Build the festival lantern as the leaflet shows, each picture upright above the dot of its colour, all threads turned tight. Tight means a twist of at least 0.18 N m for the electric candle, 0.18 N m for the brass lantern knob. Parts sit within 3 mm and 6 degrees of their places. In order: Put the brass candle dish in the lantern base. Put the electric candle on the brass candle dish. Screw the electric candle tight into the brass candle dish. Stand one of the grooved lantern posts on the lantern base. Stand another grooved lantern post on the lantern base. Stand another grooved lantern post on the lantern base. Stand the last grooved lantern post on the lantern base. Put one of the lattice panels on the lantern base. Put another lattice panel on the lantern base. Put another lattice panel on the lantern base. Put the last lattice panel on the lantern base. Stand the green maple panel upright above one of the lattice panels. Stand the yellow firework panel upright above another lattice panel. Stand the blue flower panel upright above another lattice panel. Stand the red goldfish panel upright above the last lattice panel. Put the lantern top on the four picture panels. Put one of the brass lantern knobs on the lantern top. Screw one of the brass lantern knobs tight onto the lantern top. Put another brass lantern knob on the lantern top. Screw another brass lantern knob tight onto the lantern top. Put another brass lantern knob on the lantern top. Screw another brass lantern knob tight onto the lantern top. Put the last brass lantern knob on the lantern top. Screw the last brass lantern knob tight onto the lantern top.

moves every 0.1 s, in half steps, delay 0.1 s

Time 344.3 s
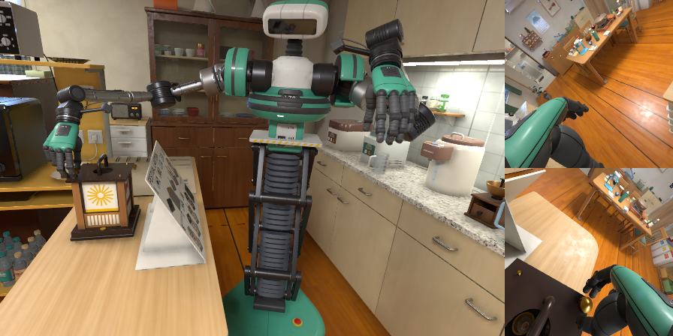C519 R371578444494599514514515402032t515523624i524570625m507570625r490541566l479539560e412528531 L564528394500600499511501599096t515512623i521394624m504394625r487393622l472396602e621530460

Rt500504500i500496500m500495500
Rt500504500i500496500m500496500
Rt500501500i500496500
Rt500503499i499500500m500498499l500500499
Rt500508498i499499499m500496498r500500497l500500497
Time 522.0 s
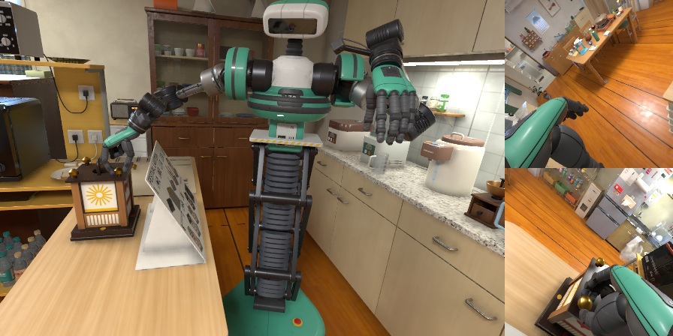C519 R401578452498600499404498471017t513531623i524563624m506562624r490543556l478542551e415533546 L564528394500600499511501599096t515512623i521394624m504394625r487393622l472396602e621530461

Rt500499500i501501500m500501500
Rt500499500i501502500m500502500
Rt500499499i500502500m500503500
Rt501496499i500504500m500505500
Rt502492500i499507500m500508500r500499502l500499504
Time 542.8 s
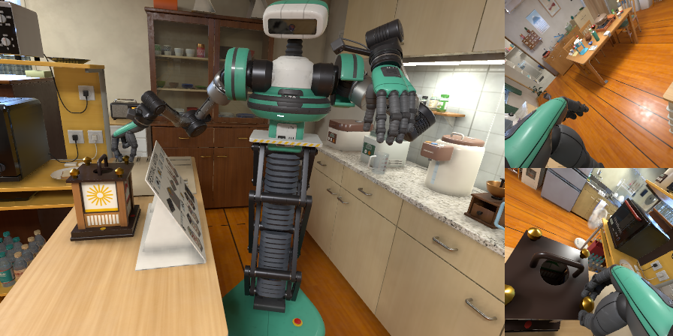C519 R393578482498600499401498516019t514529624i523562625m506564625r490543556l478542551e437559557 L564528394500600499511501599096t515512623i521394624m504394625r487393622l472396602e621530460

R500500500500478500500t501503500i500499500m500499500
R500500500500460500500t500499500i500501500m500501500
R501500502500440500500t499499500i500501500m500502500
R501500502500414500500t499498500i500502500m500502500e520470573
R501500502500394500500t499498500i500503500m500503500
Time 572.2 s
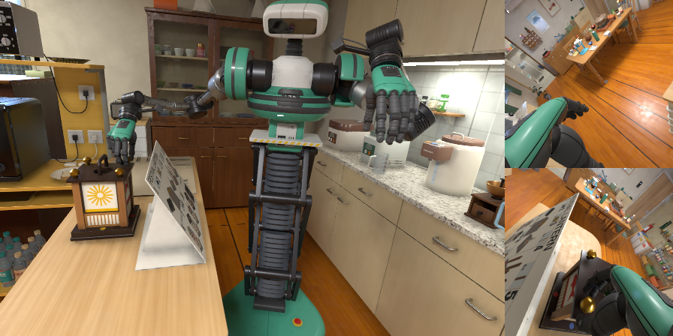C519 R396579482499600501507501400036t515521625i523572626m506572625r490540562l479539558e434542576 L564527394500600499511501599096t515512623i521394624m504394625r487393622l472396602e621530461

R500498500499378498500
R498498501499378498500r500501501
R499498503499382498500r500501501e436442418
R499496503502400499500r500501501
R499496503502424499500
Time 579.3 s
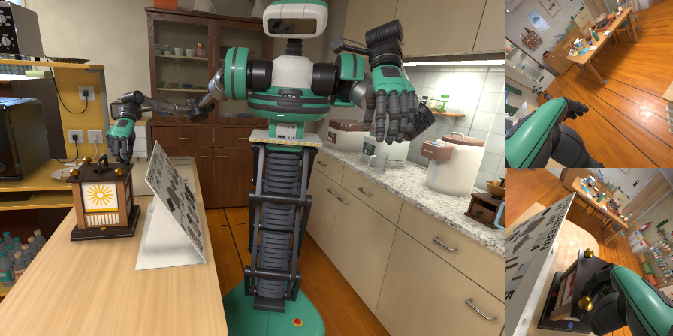C519 R395579482499600500493500400017t515531624i524563625m505562625r490540562l479540556e438546576 L564528394500600499511501599096t515512623i521394624m504394625r487393622l472396602e621530461

R500498500500542500500
R500500500500544500500r500501497l500501498
R498500501500544500500
R498500501501542502500
R497498499501528502500r500501498l500501498
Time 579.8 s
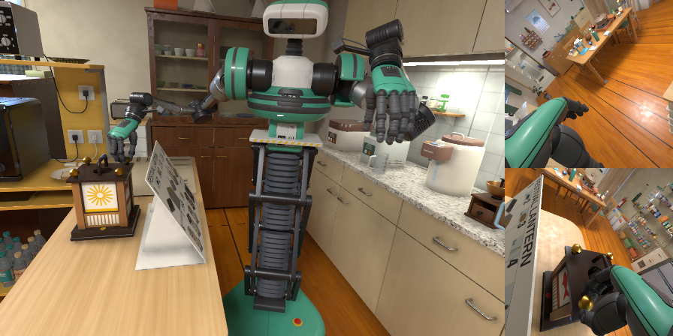C519 R395579482499600499457499410017t513531624i524563625m505562625r490541558l478541553e443549577 L564528394500600499511501599096t515512623i521394624m504394625r487393622l472396602e621530461

hold
hold
Rt507531487r500502499
R498500501500502500500
R498500501500514500500
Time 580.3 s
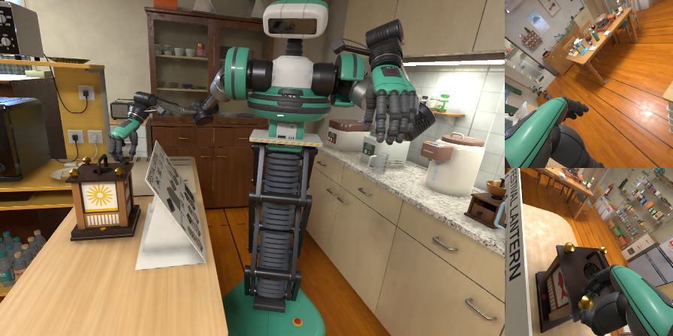C519 R394578482498600500449499414017t513531624i524563625m505562625r490543556l478542551e443550577 L564528394500600499511501599096t515512623i521394624m504394625r487393622l472396602e621530461

R500500500500526500500
R498500501500536500500
R498500501500542500500
R498500501500546500500
R498500501500542500500
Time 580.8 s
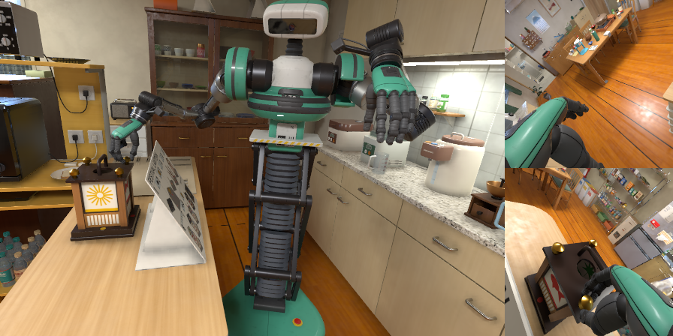C519 R394578482498600499428498431016t512531624i524563625m505562625r490543556l478542551e445553576 L564528394500600499511501599096t515512623i521394624m504394625r487393622l472396602e621530461

R498500501500528500500
Rt510530488i497485495m501486493
hold
hold
R498500501502514499500
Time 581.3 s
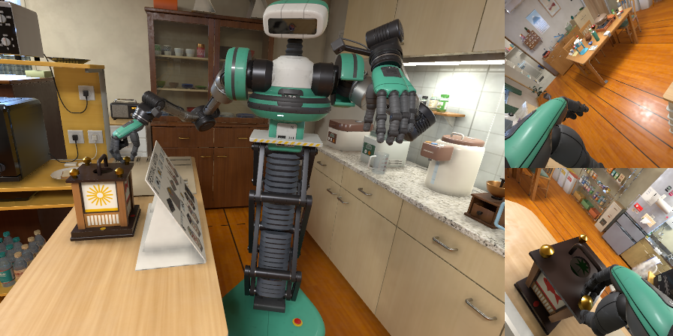C519 R394578482498600499417498444016t512531624i525562625m507562625r490543556l478542551e445555573 L564528394500600499511501599096t515512623i521394624m504394625r487393622l472396602e621530461

R498500501502528499500t510531487i496485494
R498500501501538502500
R498500501501540502500
R498500501500528500500t512531487
hold
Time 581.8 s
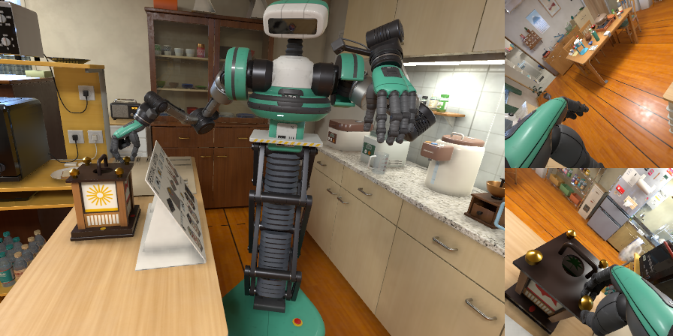C519 R394578482498600499406498466016t511531624i525562625m507563625r490543556l478542551e445558569 L564528394500600499511501599096t515512623i521394624m504394625r487393622l472396602e621530461

hold
Rt511524492i497489496m499488495
Rt504508498i499496499m499496499
Rt500499500i500501500m500501500
Rt500499500
Rt500499500i500502500m501502500
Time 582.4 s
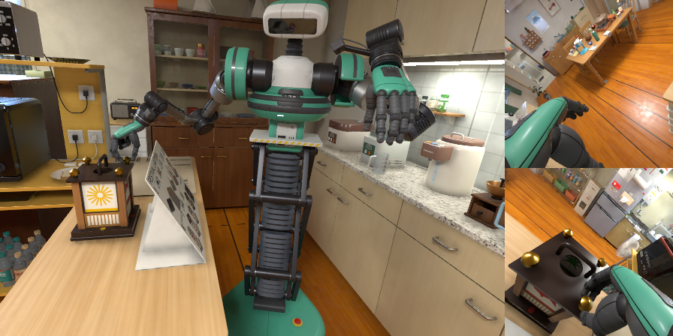C519 R394578482498600499405498469020t510528624i525563625m507563625r490543556l478542551e444558568 L564528394500600499511501599096t515512623i521394624m504394625r487393622l472396602e621530461

Rt500499500i500502500m500503500
Rt501495500i500506500m500506500r500499501l500499501
Rt503491500i499509500m499508500r500499502
Rt504493500i499507500r500498506l501498505
Rt503497500r500499504l501499504
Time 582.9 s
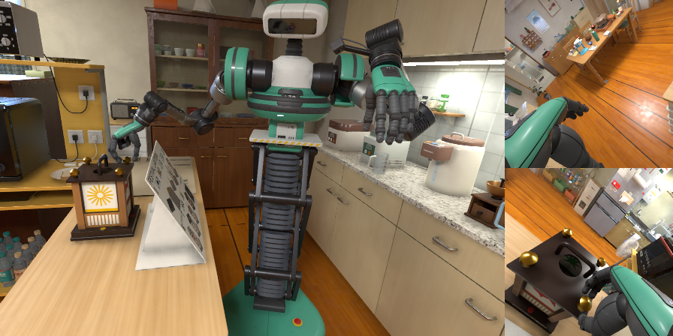C519 R394578482498600499405498469034t512521624i525571625m507571625r490542557l478541552e444558568 L564528394500600499511501599096t515512623i521394624m504394625r487393622l472396602e621530461

Rr500499506l501498504
Rr500499505l500500504
R500494500t501500500e494494502
R500468500l500500502e483492497
R500438500r500500501e474490486
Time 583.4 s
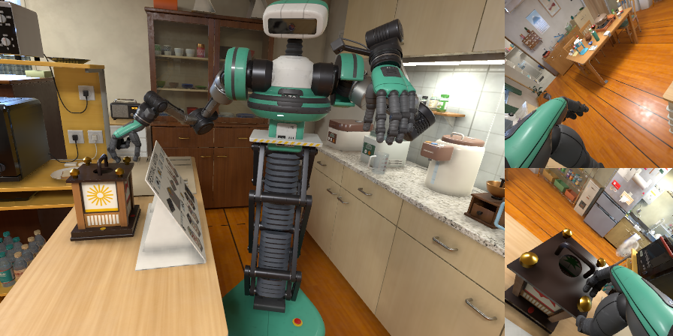C519 R394576482498600499405498469038t515520624i524573625m506573625r490540565l478539559e443557568 L564528394500600499511501599096t515512623i521394624m504394625r487393622l472396602e621530461

R500410500e463488474
R500396500l500500501e455482465
R500410500
R500436500
R500466500
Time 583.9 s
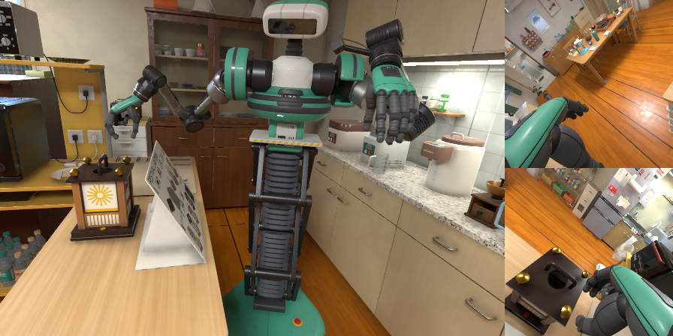C519 R394556482498600499405498469038t515520624i524573625m506573625r490540566l478539560e435555562 L564528394500600499511501599096t515512623i521394624m504394625r487393622l472396602e621530461

R500488500
hold
hold
hold
hold
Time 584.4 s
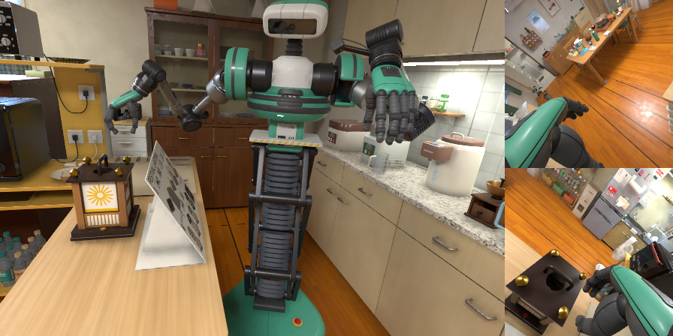C519 R394553482498600500405498469038t515520624i524573625m506573625r490540566l478539560e433554560 L564528394500600499511501599096t515512623i521394624m504394625r487393622l472396602e621530461

hold
hold
hold
hold
hold
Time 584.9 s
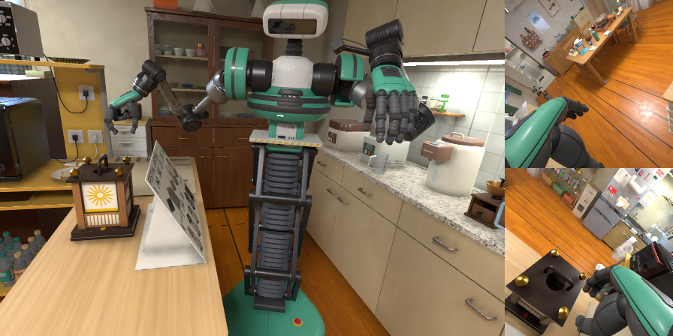C519 R394553482498600500405498469038t515520624i524573625m506573625r490540566l478539560e433554560 L564528394500600499511501599096t515512623i521394624m504394625r487393622l472396602e621530461

done
